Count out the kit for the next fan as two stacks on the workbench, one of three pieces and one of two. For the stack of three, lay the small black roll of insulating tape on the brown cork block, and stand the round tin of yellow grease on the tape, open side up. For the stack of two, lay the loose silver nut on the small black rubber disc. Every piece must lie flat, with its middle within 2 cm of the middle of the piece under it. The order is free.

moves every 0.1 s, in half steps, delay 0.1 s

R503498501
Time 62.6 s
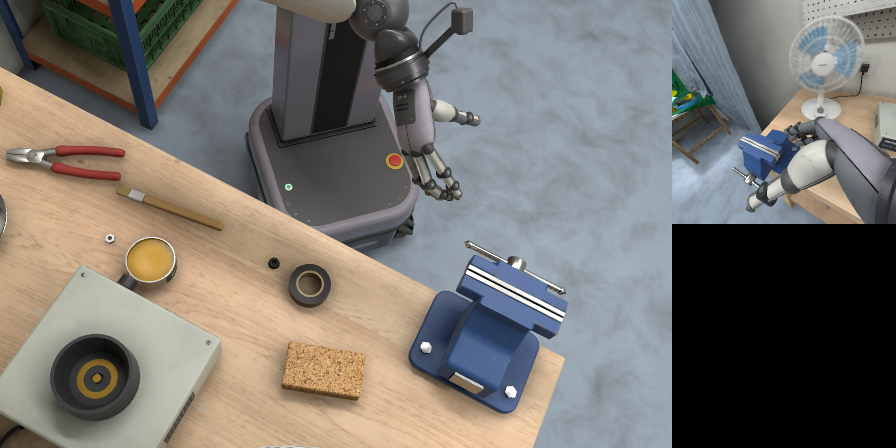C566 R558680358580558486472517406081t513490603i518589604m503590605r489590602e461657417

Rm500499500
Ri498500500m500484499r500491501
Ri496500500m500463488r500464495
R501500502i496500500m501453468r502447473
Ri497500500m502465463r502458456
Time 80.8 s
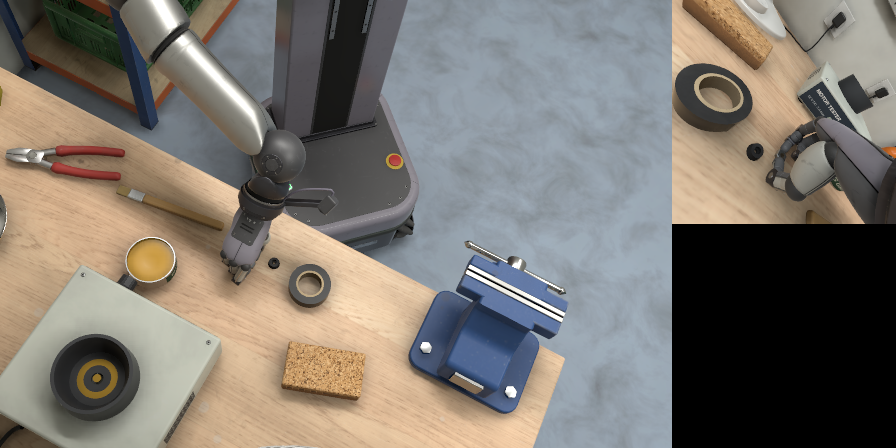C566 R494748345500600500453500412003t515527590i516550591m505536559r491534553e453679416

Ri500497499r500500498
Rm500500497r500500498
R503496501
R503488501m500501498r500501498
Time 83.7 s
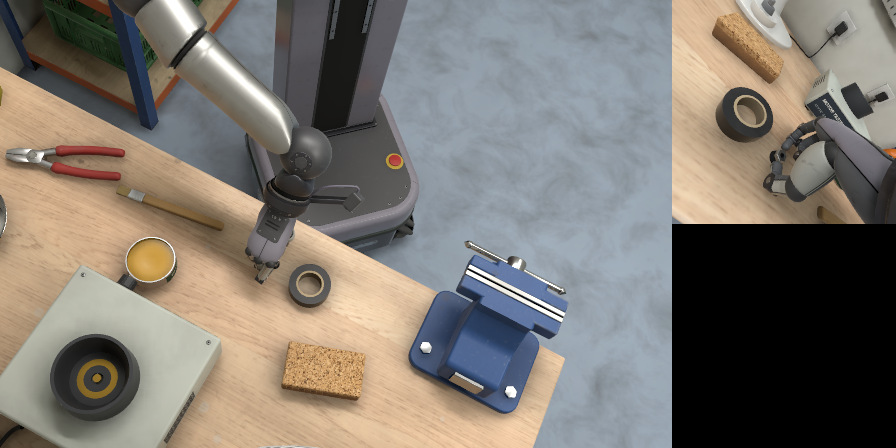C566 R503747346500600500453500412012t514522590i515556591m505537555r491535550e458675411

Ri500501500m500500505r500499504
Rm500500503
Rm500500502r500500502
hold
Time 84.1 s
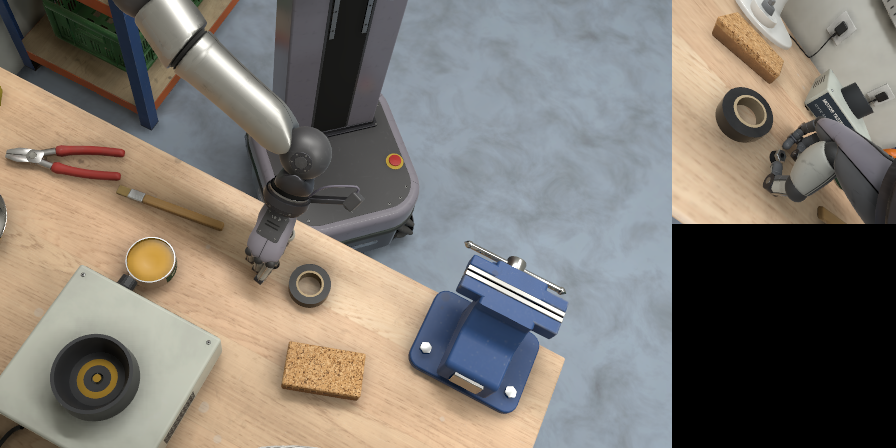C566 R503747346500600500453500412012t514522590i514557591m505536562r492534555e458675411

hold
R503484501
R504470500499502498500t499495500i499504500
R504460500494504492500t498488501i498513500
R504458500490506485500t499485507i499520509
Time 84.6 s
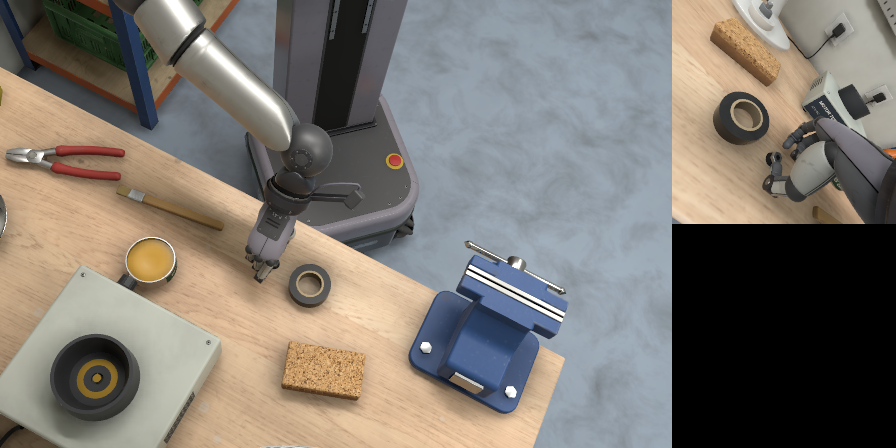C566 R503743345502600499452500412019t513517591i514562592m505536562r492534556e457675412

R504460500486506480500t500484512i499522513
R504464500485508479500t500482512i500516510
R506468499485508479500t500486507
R506470499486508476500t499493502i500502501
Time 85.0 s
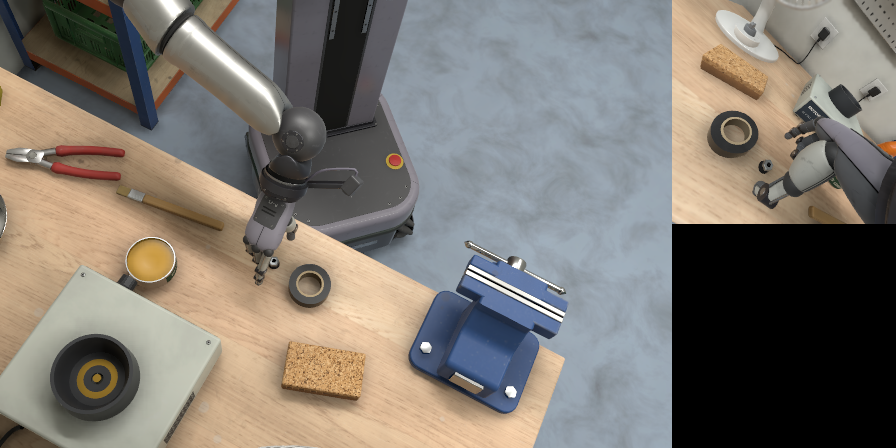C566 R504736345514599490448498415053t513495605i512586605m505536562r492534556e453678417

R510472497486508476500t499497499
R512474496486508476500t500499500
R517478494484508477500
R520484490484508477500
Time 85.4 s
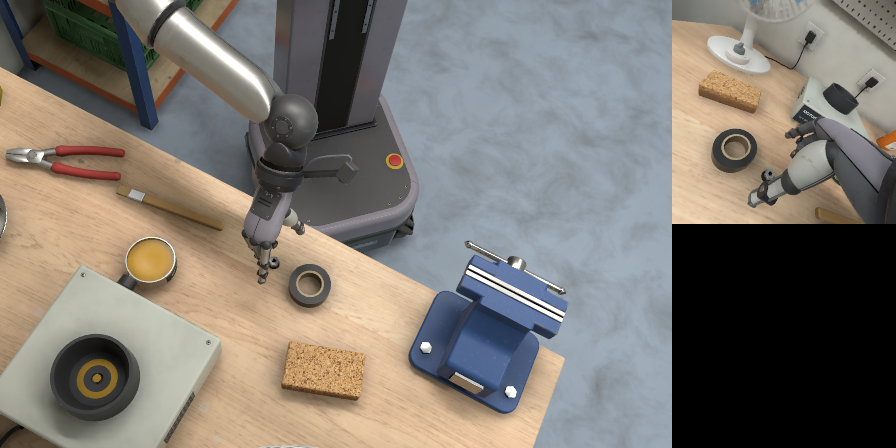C566 R506732344527594480444499417056t513492604i512586605m505536562r492534556e450681421

R523492488485508479500
R525500487485506479500
R528506488484506477500
R528512488486508476500
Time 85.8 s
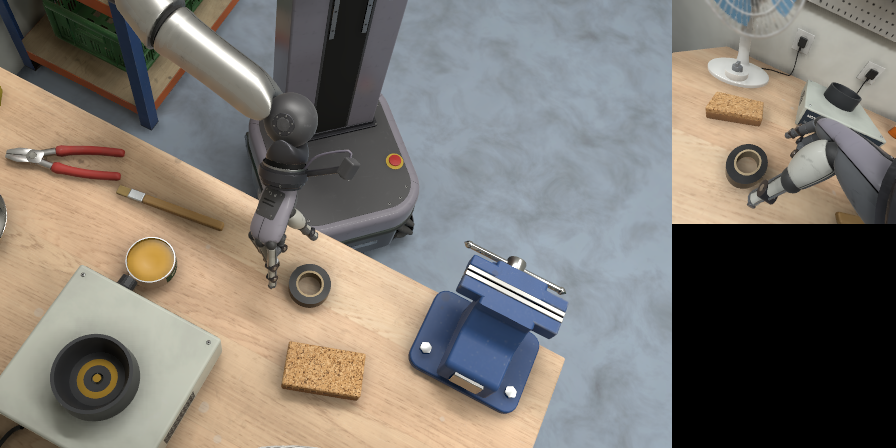C566 R510731341539587470440499420056t513493604i512586605m505536562r492534556e450682421

R525518487488508481500
R521520489491506487500
R514516493494502492500
R508508498
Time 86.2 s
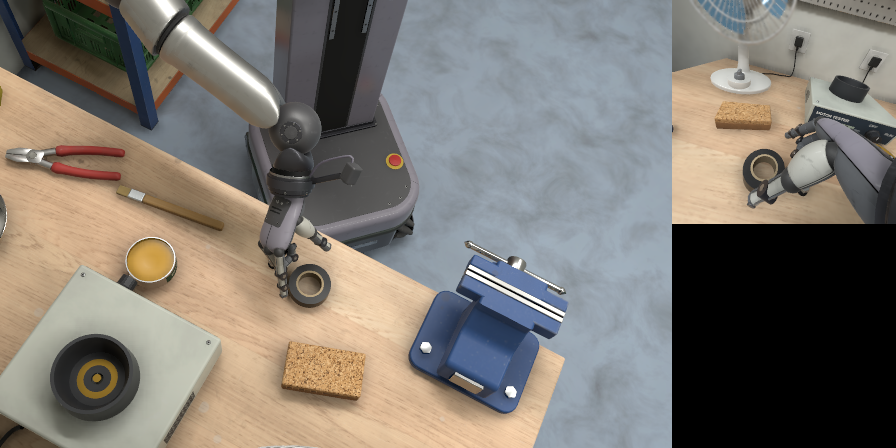C566 R514734339546581463437500422056t513493604i512586605m505536562r492534556e451681418

hold
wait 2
Ri501500500m500500501
Rt500499500i502501500m499501510
Rt500498499i505502500m499512529
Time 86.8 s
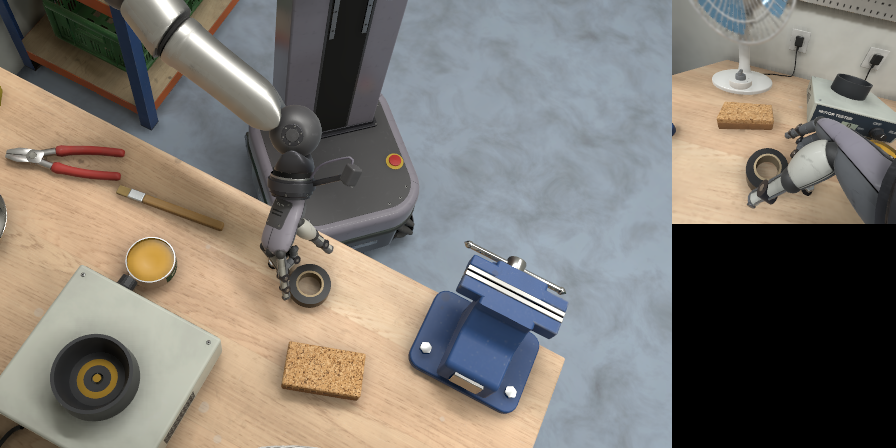C566 R515735339546581463437500422056t513492604i513586605m505536563r492534556e452681418

Rt500498499i506503499m499531538
Rt500498499m501548530
Rt500499500i503501500m501536515
Rm501522502
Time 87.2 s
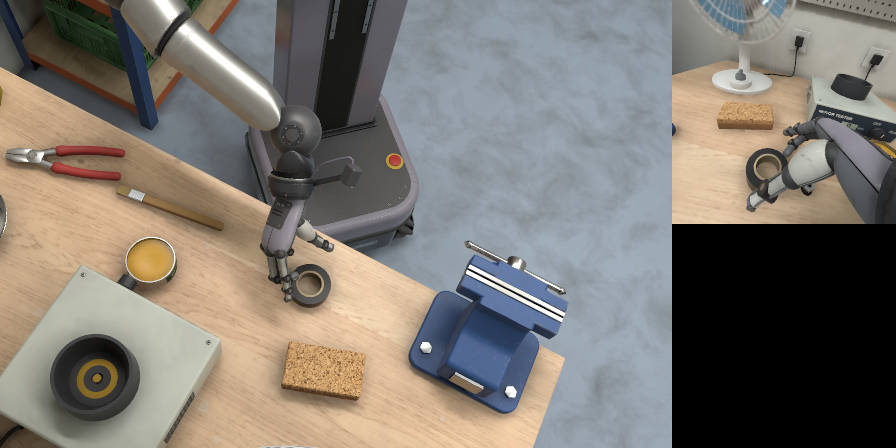C566 R515734339546581463437500422078t513490603i519586605m505574605r492534556e452681418

Rm500511499
hold
R505508497t500504501i500498501m500498500
R510528493t500510503i500495502m500493501r500500498
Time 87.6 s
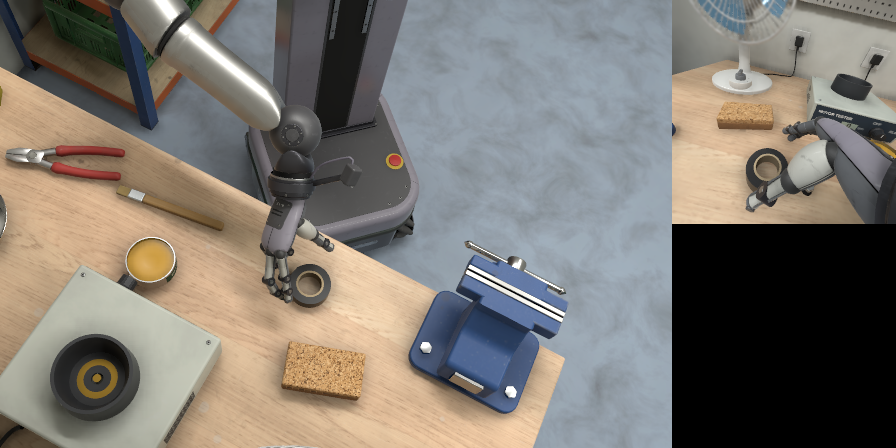C566 R515735339546581463437500422081t513490603i520589605m505589605r492534556e452681418

R512542492t500502501i500498501m500498500r501500500
R510546493498500501500r500500501
R505536497r500500501
hold
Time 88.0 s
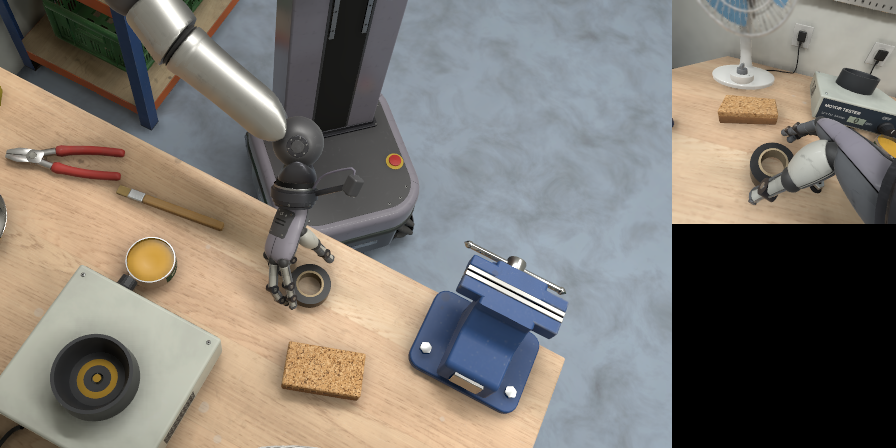C566 R516741337546581463437500422079t513494605i520586605m505586605r492534556e455680414

hold
hold
Rt500509500i500493500m500492500
Rt500513500i500489500m500488500
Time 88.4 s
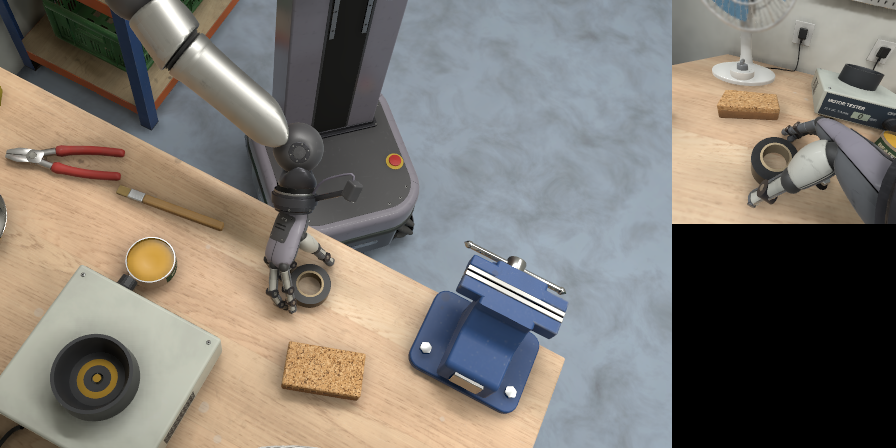C566 R516743337546580462437500422076t513495605i520584606m505584605r492534556e455680414

Rt500511500i500490500m500488500
Rt500510500i500490500m500489500
Rt500503500i500499500m500498500
Rt500510500i500498500m500497500r500500498
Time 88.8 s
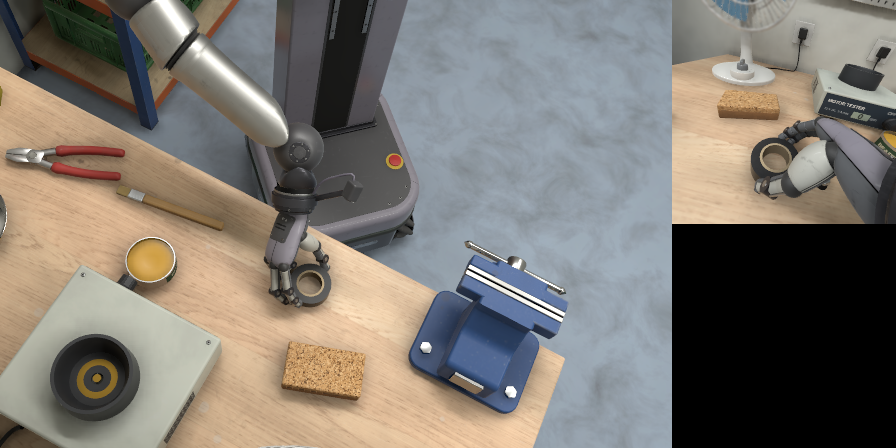C566 R516743337546580462437500422057t513504605i520573606m505574606r492534556e455680414

Rt501518499i499496500m500494499
Rt501518499i499494500m500493499r500500497
Rt501518499i499492500m500490499
Rt500517498r500500498
Rr500500498
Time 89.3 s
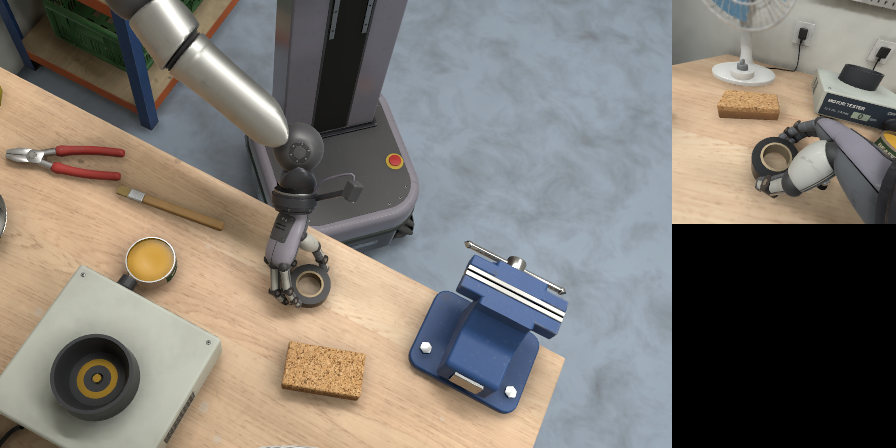C566 R516743337546580462437500422055t513507605i520574606m505574605r492534552e455680414

Rr500500498
hold
Ri500491500r500500498
R502488499
R503466496500502500500
R505442484500506500500i499492500r500501498
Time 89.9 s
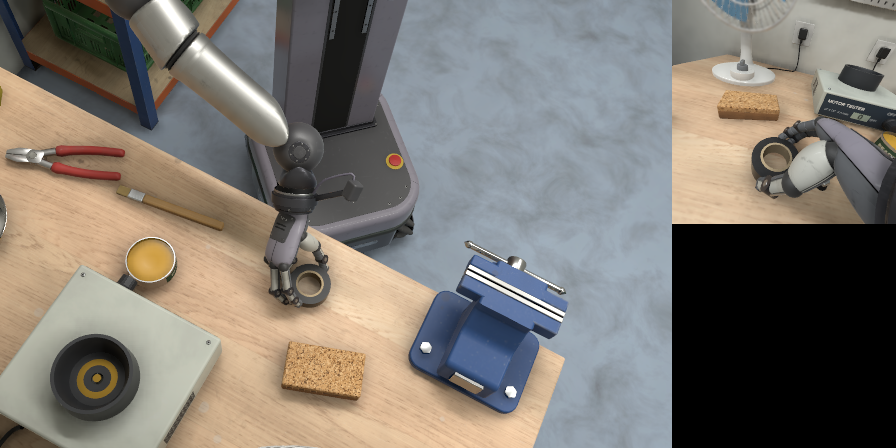C566 R516741337546580462437500422055t513506605i520574606m505574605r492534549e455680414

R509424464500512500500
R514428435500518500500e539460462
R522448406500522500500
R526474391500524500500t501518499r500501499
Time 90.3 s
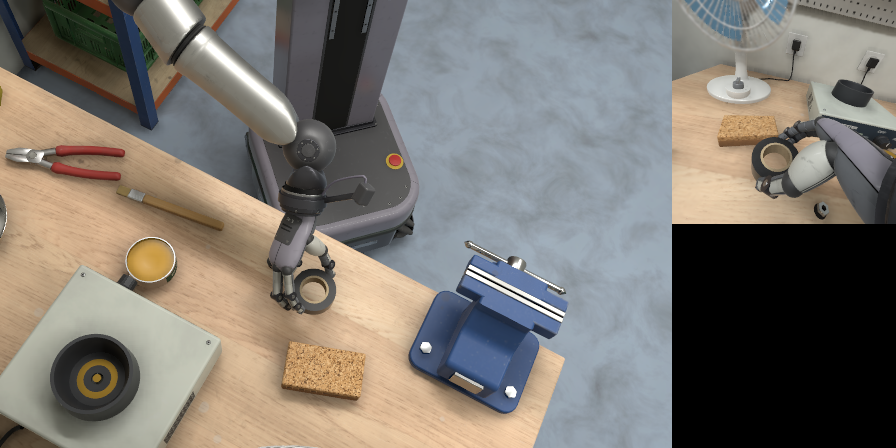C566 R518730327542580458430500429055t513506605i520574606m505574605r492535547e461673408

R526492391500522500500
R522504406500518500500
R519514426500514500500
R512516452
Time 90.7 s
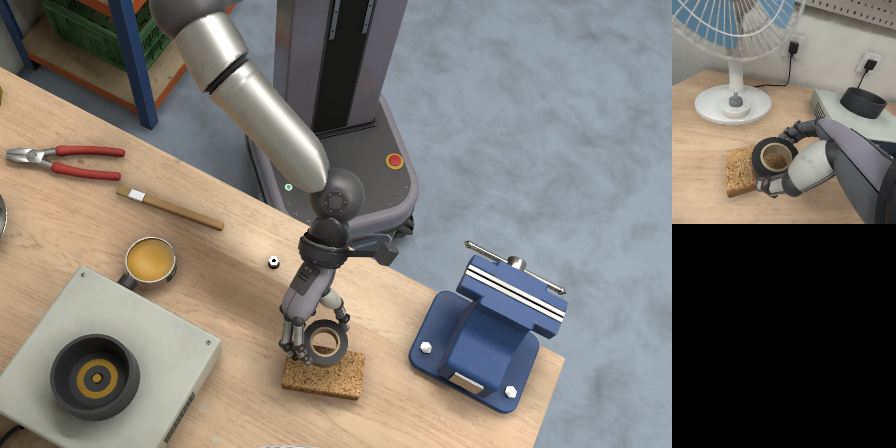C566 R521730309537581454422500437055t513507605i520574606m505574605r492536547e476670397

R506510477
R501502493497502499500
R501498502
hold
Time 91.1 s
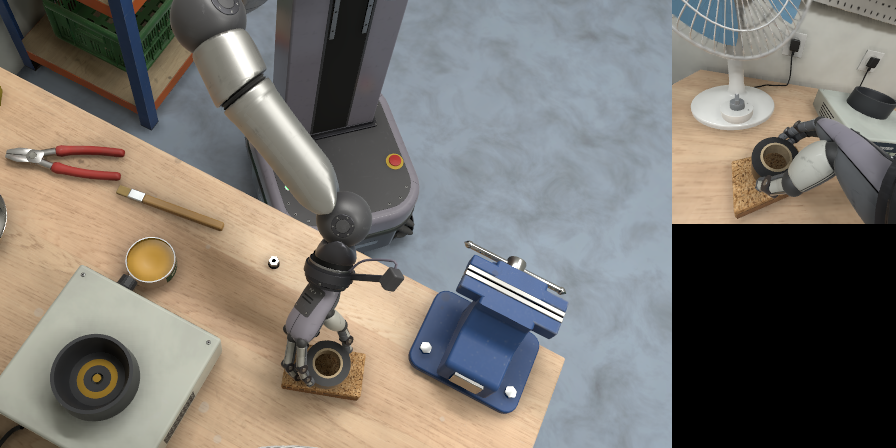C566 R522731306537580453421500439055t513507605i520574606m505574605r492536547e479671395

hold
R503508501
R503518501
R501522502501500502500
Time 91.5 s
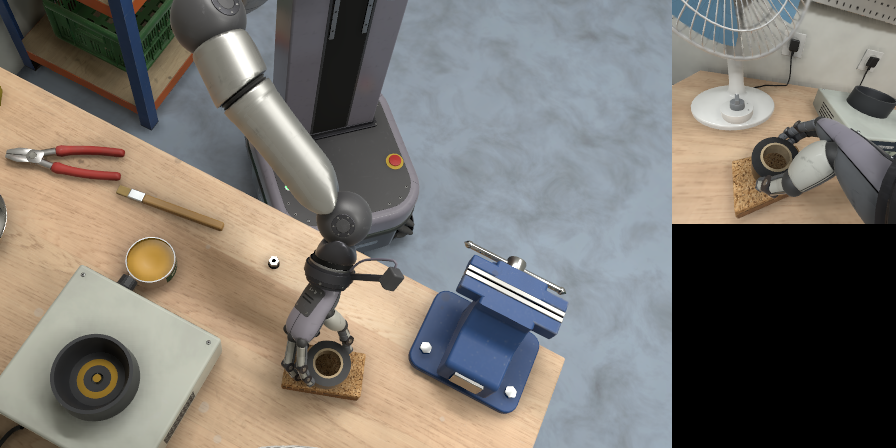C566 R522733306537580453421500439055t513507605i520574606m505574605r492536547e480671395

R501518502t501513499i500494500m500493499
Rt500504500i500498500m500497500
Rt500499500i500501500m500501500
Rt500498500i500502500m500502500
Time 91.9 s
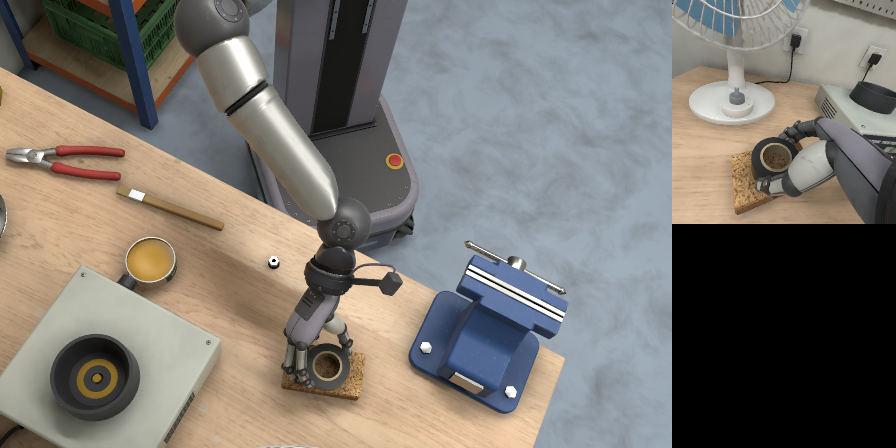C566 R522735306536581453421500439057t513505605i520574606m505575606r492536547e480672394

R502498504t500497500i500504500m500504500
Rt500496500i500504500m500504500
Rt500494500i500505500m500505500r500499504
R501498502t500495500
Rr500499504
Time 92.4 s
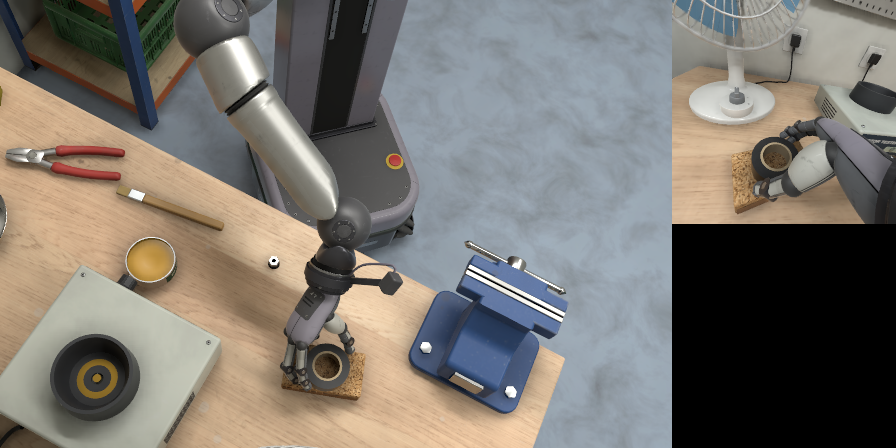C566 R522736306536581453421500439069t513499605i520580606m505580606r492535549e480672394

Rr500499505
hold
Rr500500503
Rr500500502
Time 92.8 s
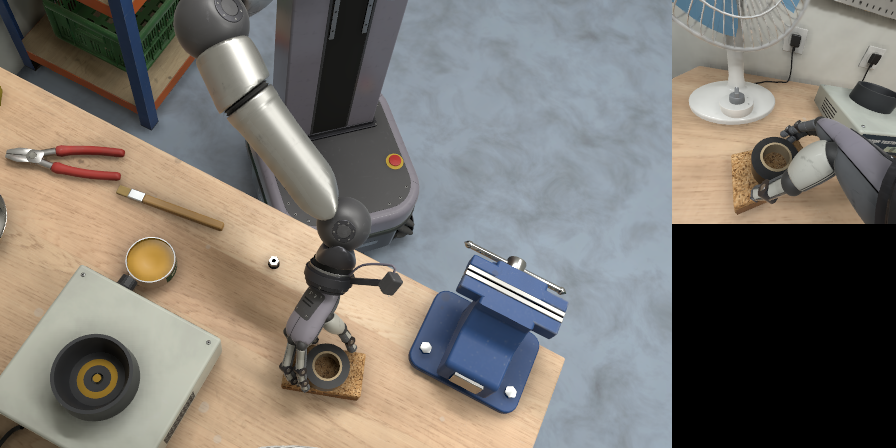C566 R522736306536581453421500439072t513497605i520581606m505582606r492534554e480672394

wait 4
R501496502
hold
hold
hold
R498472505500502500500t500495500i500505500m500505500
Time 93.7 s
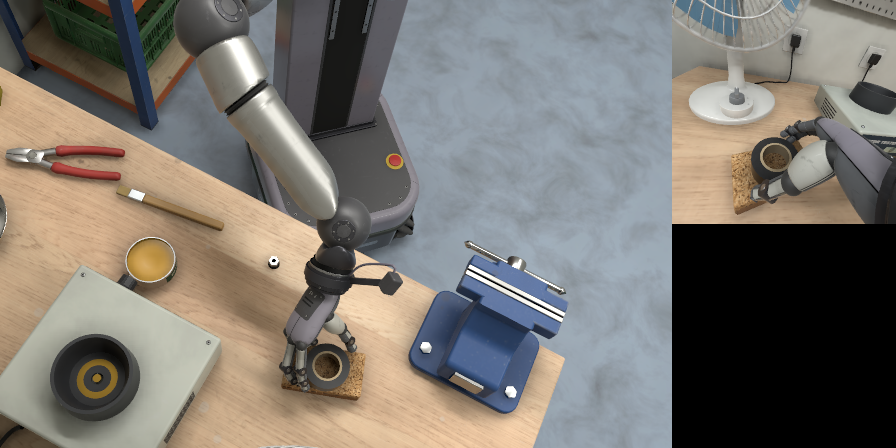C566 R522735306536581453421500439072t513497605i520581606m505582606r492534556e480672394

R492444511498506501500t500492498i500506499m500508499
R471424523498516501500i500506499m500507500
R446424540500524500500t500496499e453478535
R422444555500532500500m500501500e437492543
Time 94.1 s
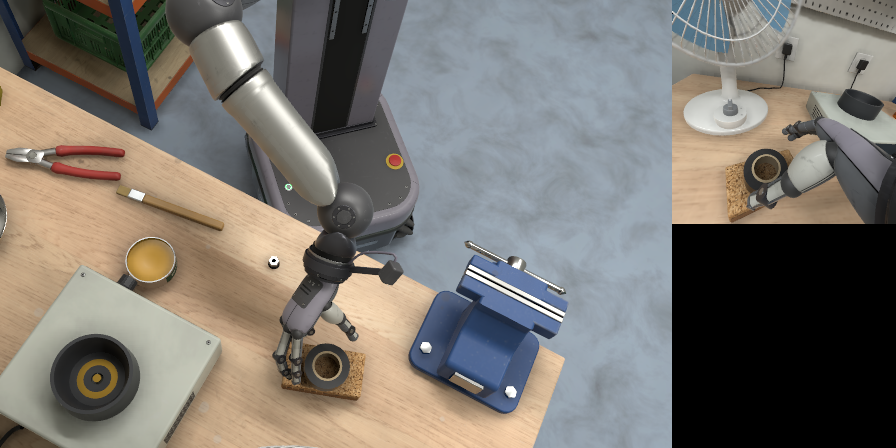C566 R518725309532580450416499446081t512490603i520589604m505590605r492534556e476668398

R406468567500536500500
R397486572500540500500
R395496573500540500500
R395500573500542500500
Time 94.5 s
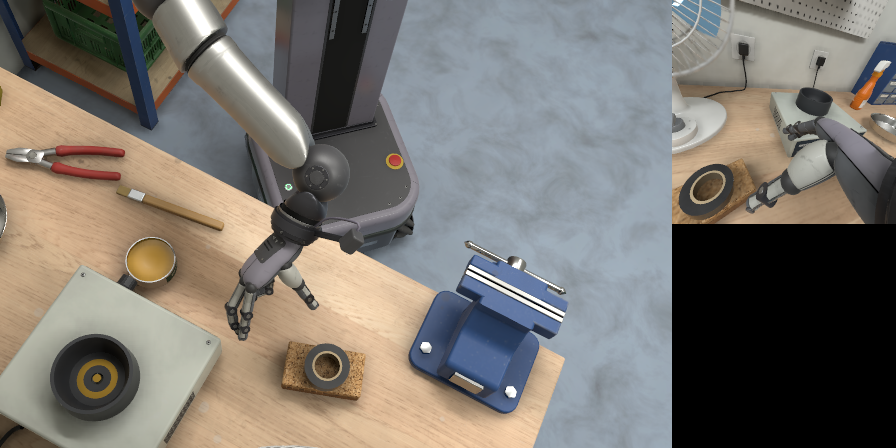C566 R500721320520580444406500466081t512489603i520589604m505589605r492534556e463669407

R395500573498542501500
R395500573498542501500
R394500573500542500500
R395504573500542500500
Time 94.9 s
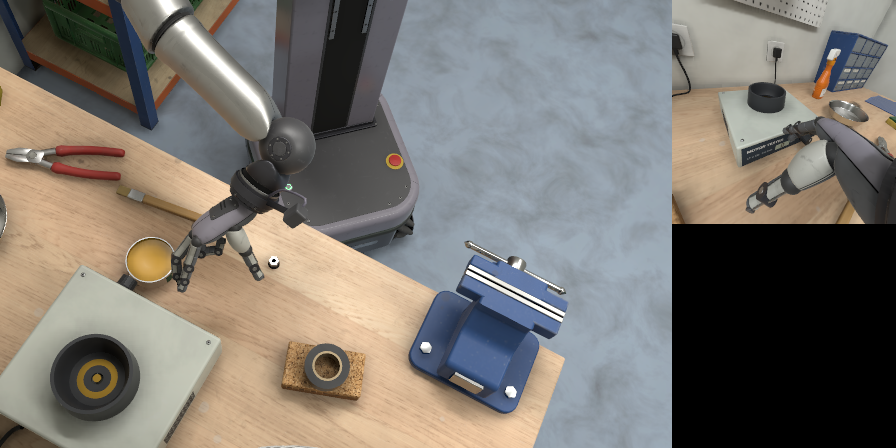C566 R480721333506580440400500490081t512489603i520589604m505589605r492534556e453677417

R398510569500540500500
R412530560501536502500
R428548549501530502500
R454560532501522502500
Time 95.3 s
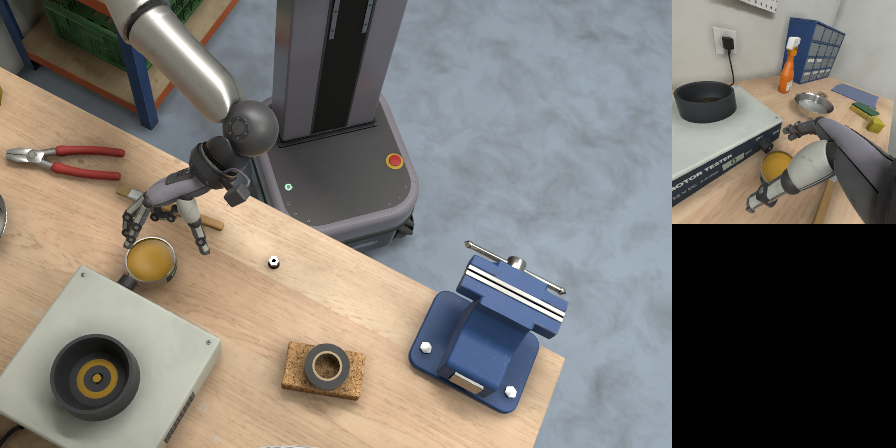C566 R464725344492580440401500512081t512489603i520589604m505589605r492534556e446688427

R474560520500516500500
R491540509
R497518504
hold
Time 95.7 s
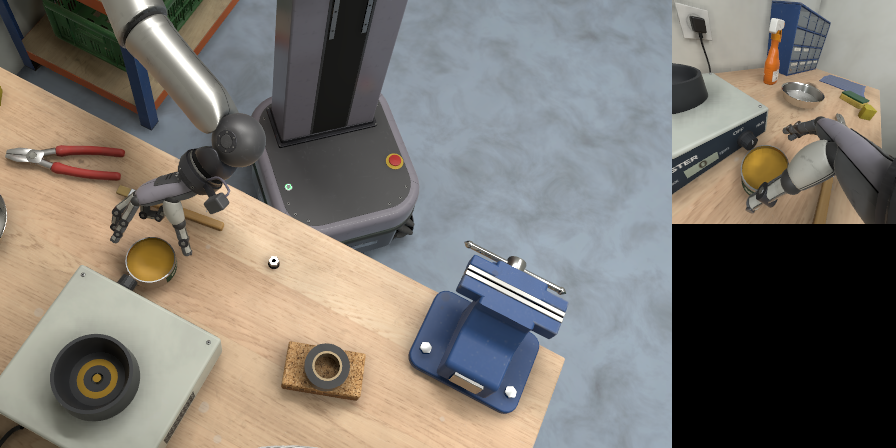C566 R460733346488580441402500519081t512489603i520589604m505589605r492534556e446690428

hold
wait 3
R504500498
hold
hold
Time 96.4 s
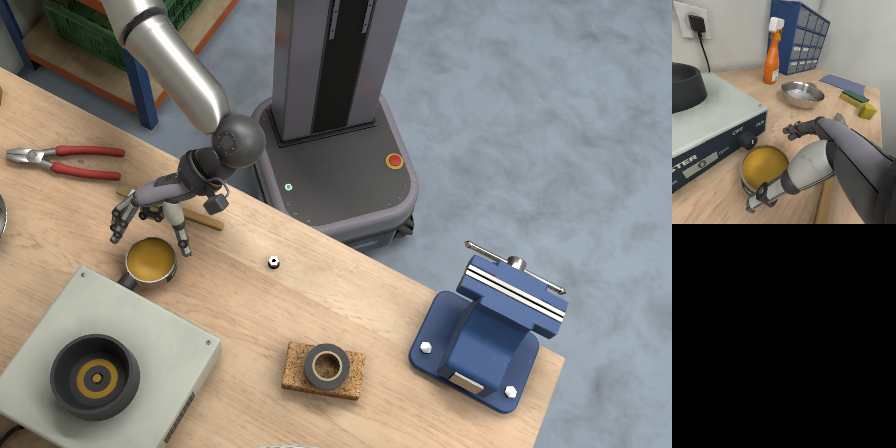C566 R460733346488580441402500519081t512489603i520589604m505589605r492534556e446689428

hold
hold
R499516494
R497536486500502500500
R497546486
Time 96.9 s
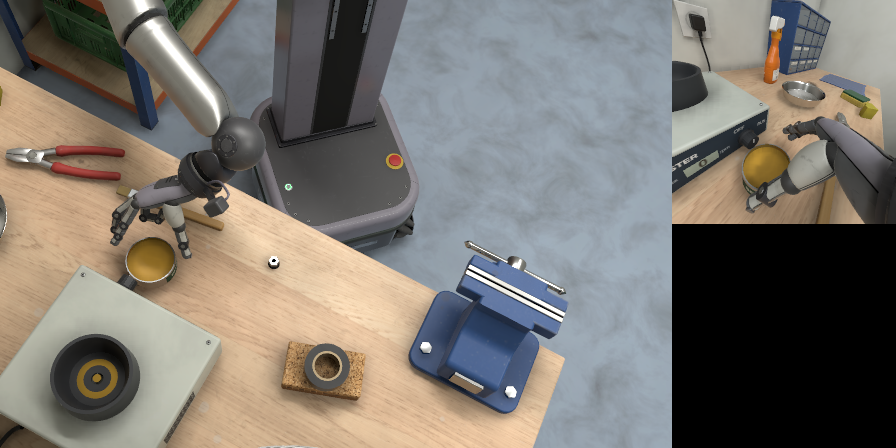C566 R460736345488580441402500520081t512489603i520589604m505589605r492534556e447688426

R500542491
R502526499
hold
R503502501
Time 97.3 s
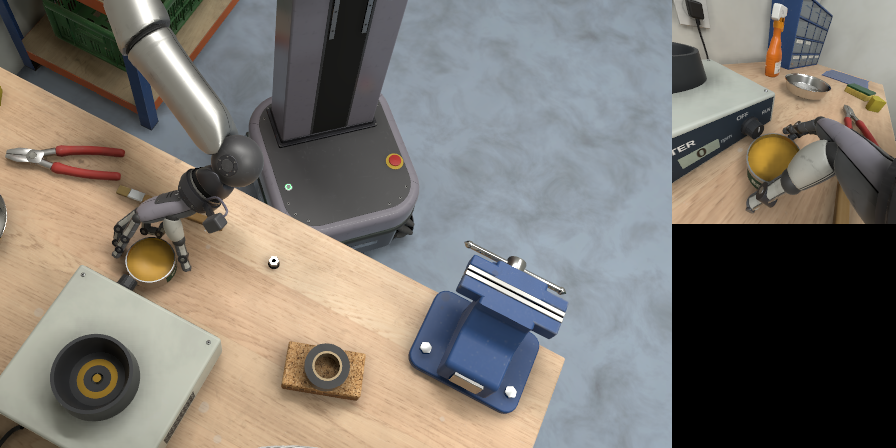C566 R459742344488580441402500520081t512489603i520589604m505589605r492534556e448686424

Rt500504501i500494501m500496500
Rt500512501i500486501m500488500
Rt500512501i500487500m500488500
Rt500512500i500491500m500488500
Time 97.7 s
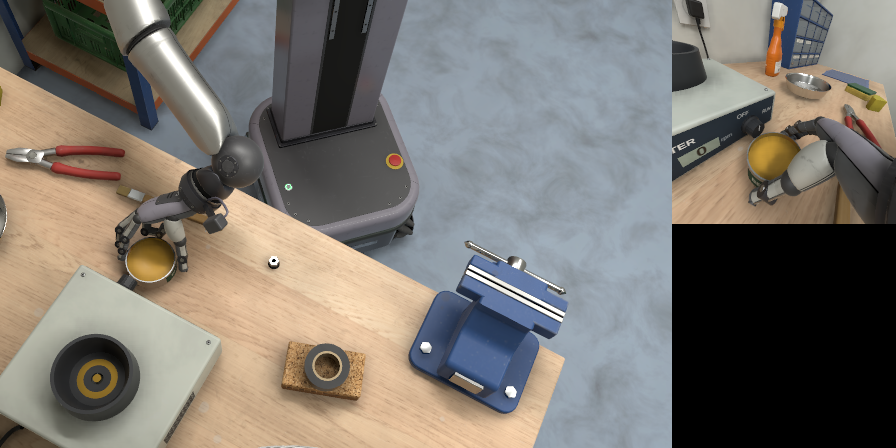C566 R459742344488580441402500520068t513498604i520577605m505579605r492534556e448686424

Rt500502501i500502500m500501500
Rt501509502i499498501m500501500r500500498
Rt501516502i499494501m500497500
Ri499492501m500494500r500500497
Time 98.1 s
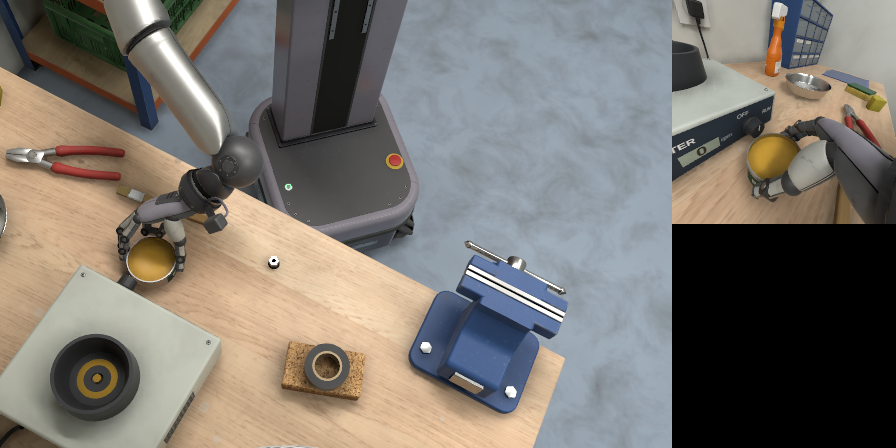C566 R459742344488580441402500520064t513502605i520579605m505579605r492534554e448686424

Rt500514500i500489501m500492500
Rr500500498
Rt501514500r500500498
Rr500500498
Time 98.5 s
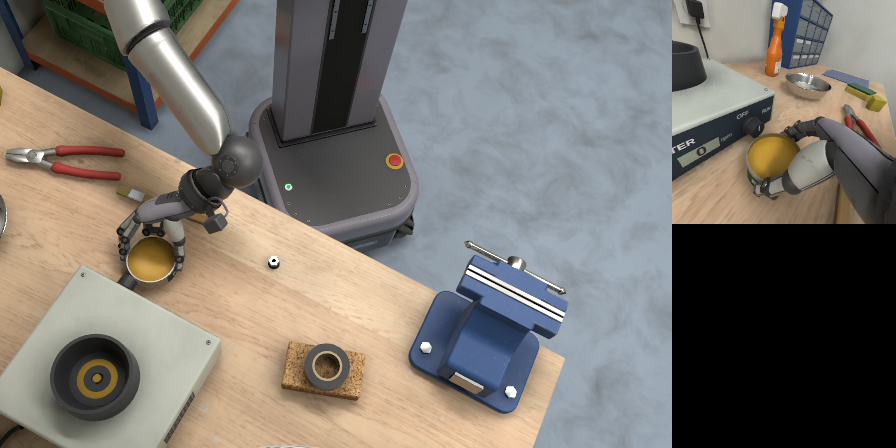C566 R459742344488580441402500520063t512502605i520577606m505577606r492534551e448686424

Rt502515500i499491500r500500498
hold
R502494504r500500498
R506478508
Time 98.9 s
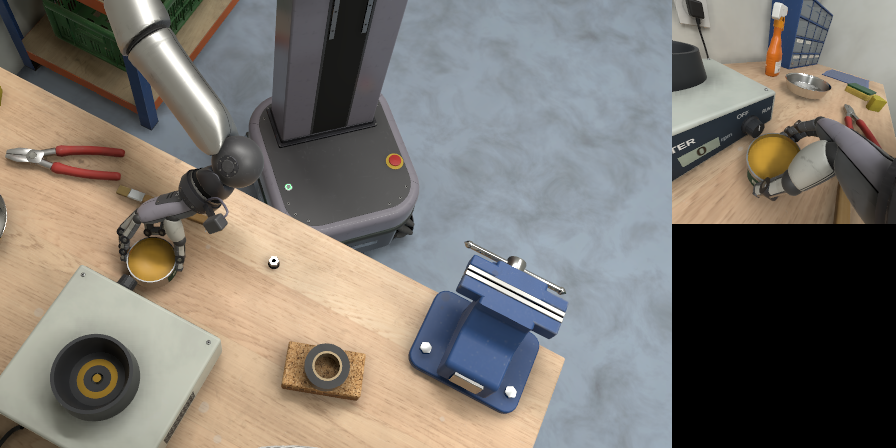C566 R459742344488580441402500520063t512501605i520577606m505577606r492534549e448686424

R513454513
R526426516498494501500m500495499r500501499
R539408516500488500500
R561412496501480502500
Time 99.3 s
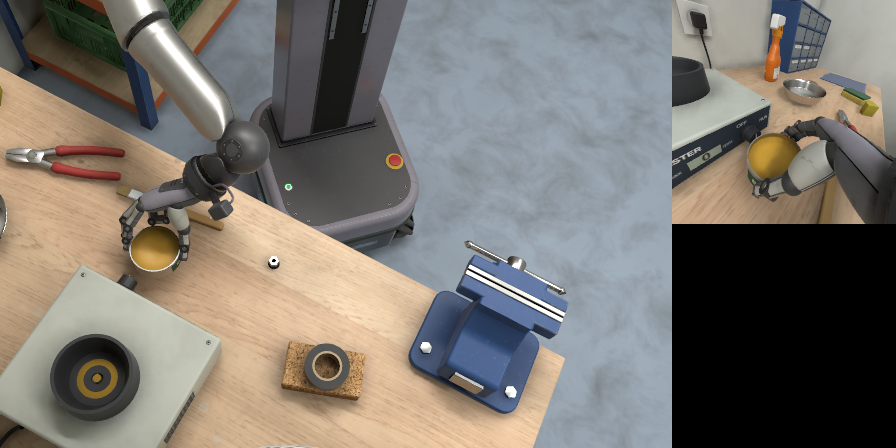C566 R463731346490580441401500517064t512501605i520578606m505577605r492535548e446688427

R582430472501476502500
R600458445501472502500m500494500r500501499
R605480429500470500500
R606494422500468500500e565434425
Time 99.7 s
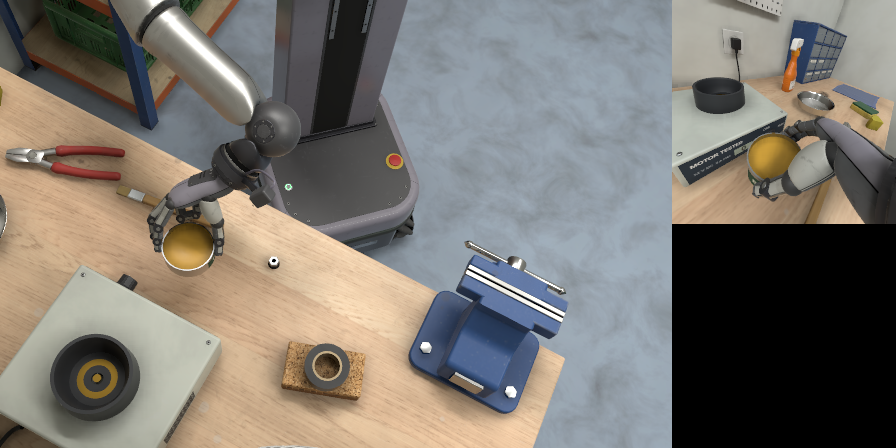C566 R479722338498580440400499502064t512501605i520578605m505577605r492536547e453676418

R606498422499468498500
R608498421499468498500
R608498421499468498500
R607496419500468500500
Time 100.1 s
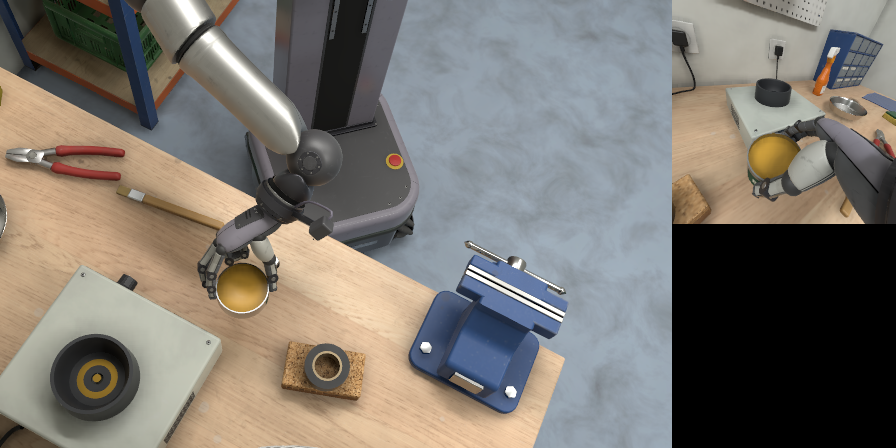C566 R498722324510580441402500482064t512501605i520578605m505577605r492536547e466668405

R604498421500470500500
R596500427499474498500
R587504436497478499500
R569510450497482499500
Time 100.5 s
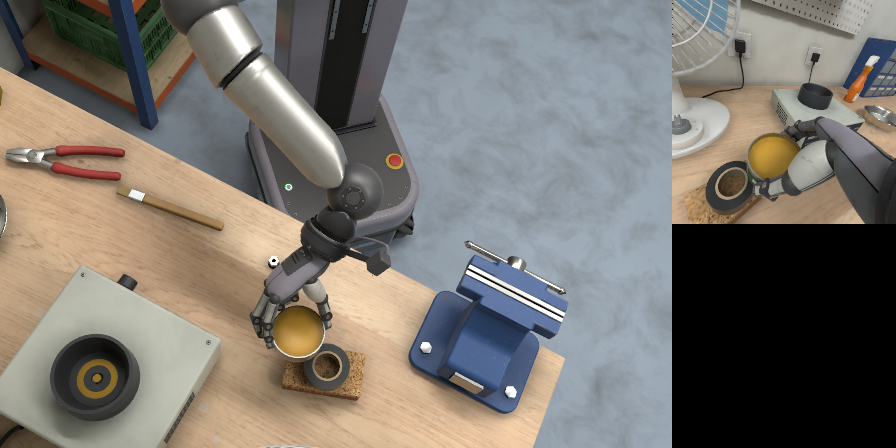C566 R515723311520580444406500467064t512501605i520578605m505577605r492536547e480666396

R554514464498488501500
R530512480500494500500
hold
hold
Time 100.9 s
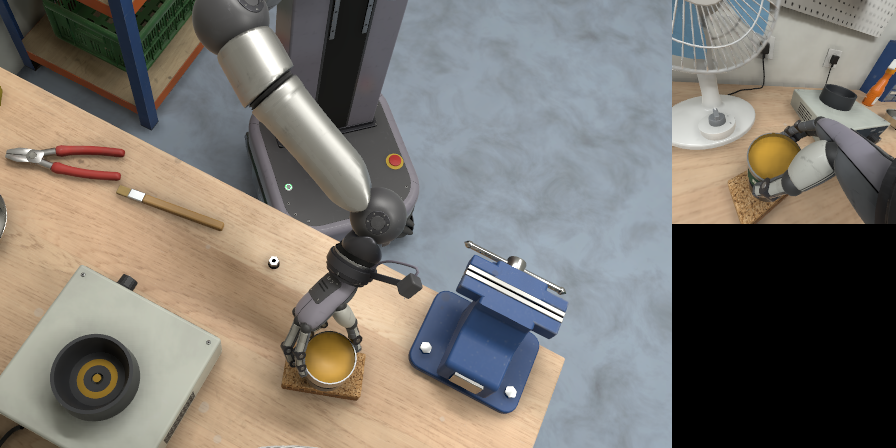C566 R522726306523580445408500462064t512501605i520578605m505577605r492536547e487667393

hold
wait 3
R500496504
hold
hold
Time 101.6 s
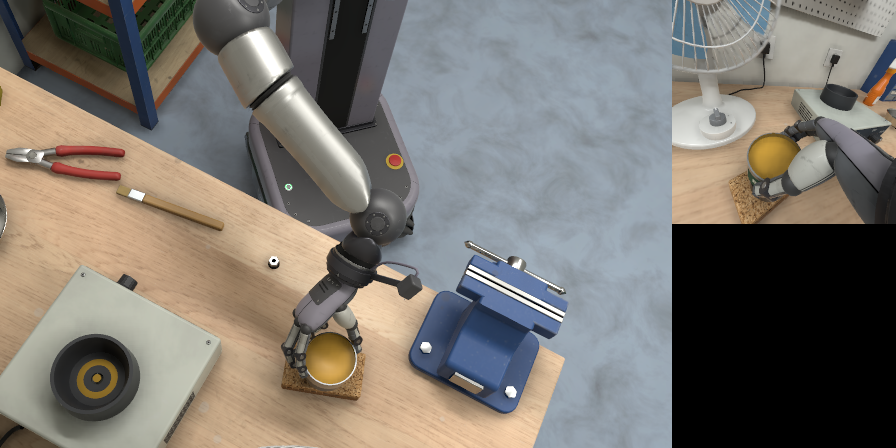C566 R522725306523580445408500462064t512501605i520578605m505577605r492536547e486667393

hold
R503504501
R504512500
R504518500
R504516503
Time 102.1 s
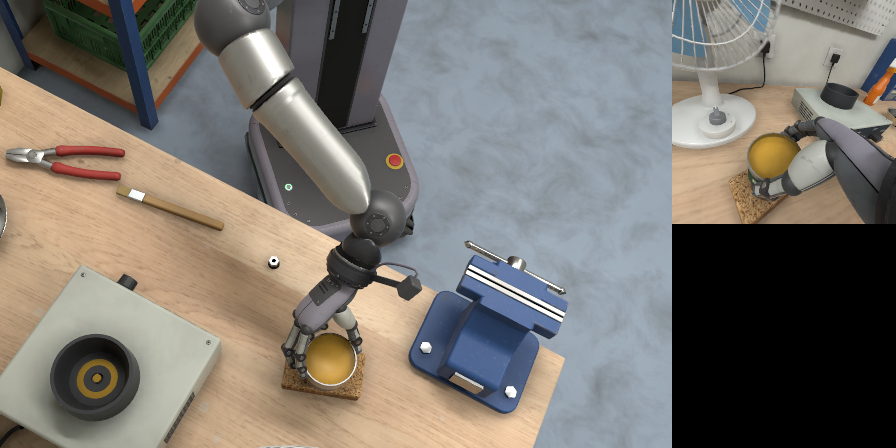C566 R522727306523580445408500462064t512501605i520578605m505577605r492536547e487668392

R502512504t503516500
R502508504t502512501i499493501m500495500
Rt500504500i500497500m500498500
R501502502t499499500i500501500m500501500
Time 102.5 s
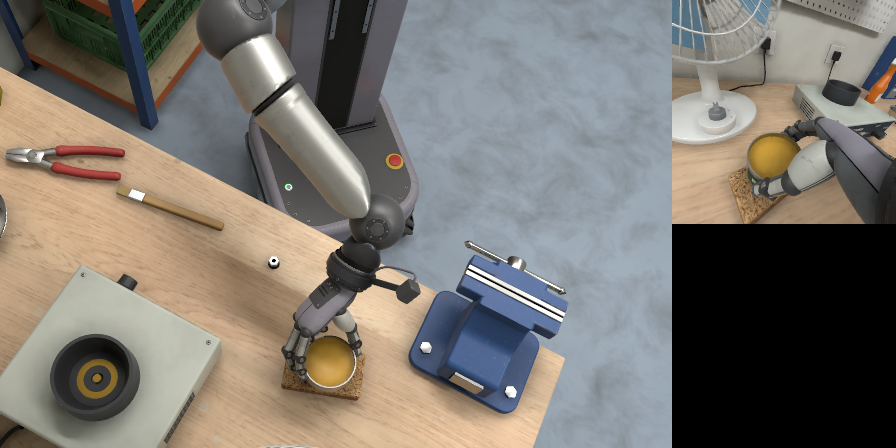C566 R522730306523580445408500462065t513501605i520578606m505577605r492536547e487669392

Rt499498500i500502500m500502500
Rt500497500i500504500m500504500
Rt500496500i500504500m500505500
Rt500496500i500505500m500507500r500499504
